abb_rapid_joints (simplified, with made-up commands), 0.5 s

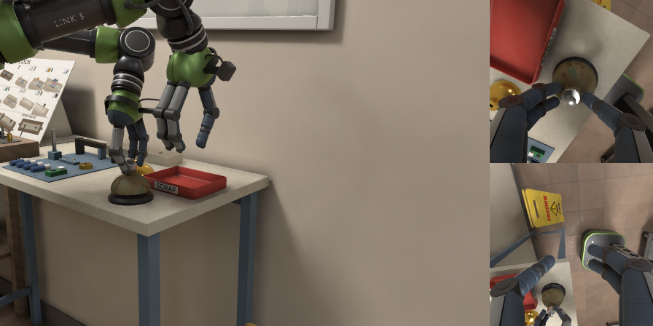R joints 25 -3 113 20 -80 147, 457 -364 1054, -7 -1 -100, -98 -16 7, 45, tips 0 -31 146, 12 30 146, -12 30 146. L joints -34 29 54 31 -97 66, 497 -116 960, 9 5 -99, -85 -51 -11, 28, tips 0 23 145, 12 -22 146, -12 -23 146. Torso joints 836. Base. Camera 12 -927 1196, 70 68 -24, 70 -71 4
T_ROB_R: MoveAbsJ [25.3,-2.7,112.7,19.9,-79.8,147.0], v10, fine, tool0;
T_ROB_R: g_MoveTo 44.8;
T_ROB_R: Set_thumb [0.0,-31.5,145.6];
T_ROB_R: Set_index [11.5,30.4,146.5];
T_ROB_R: Set_middle [-11.5,30.4,146.5];
T_ROB_L: MoveAbsJ [-34.4,29.0,54.4,30.8,-97.4,65.5], v10, fine, tool0;
T_ROB_L: g_MoveTo 28.3;
T_ROB_L: Set_thumb [0.0,22.6,144.8];
T_ROB_L: Set_index [11.5,-22.2,146.2];
T_ROB_L: Set_middle [-11.5,-23.3,146.3];
Set_torso [835.8];
Set_base [0.0,0.0,0.0];

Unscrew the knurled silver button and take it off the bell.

T_ROB_R: g_MoveTo 45.4;
T_ROB_R: Set_thumb [0.0,-31.4,144.8];
T_ROB_R: Set_index [11.5,30.8,146.2];
T_ROB_R: Set_middle [-11.5,30.8,146.2];
T_ROB_L: MoveAbsJ [-39.1,36.1,42.3,-2.1,-112.3,-3.7], v300, fine, tool0;
T_ROB_L: g_MoveTo 31.8;
T_ROB_L: Set_thumb [0.0,24.9,145.3];
T_ROB_L: Set_index [11.5,-23.6,146.2];
T_ROB_L: Set_middle [-11.5,-23.6,146.3];
Set_base [0.1,0.1,0.0];
